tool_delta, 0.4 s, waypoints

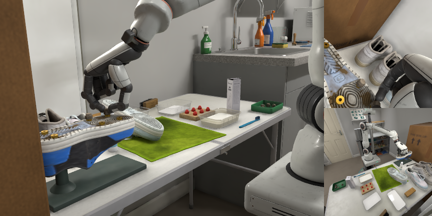R -151 214 813, -2 100 2, -93 -2 38, 2, tips 25 50 155, 26 82 157, 9 64 90, -14 61 80, -31 59 73. Base. Camera 1072, -1 24 97, 100 3 0

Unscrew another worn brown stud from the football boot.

R500500501499502463498t500508497i501492496m500500500r500500500l500500500 B500500500
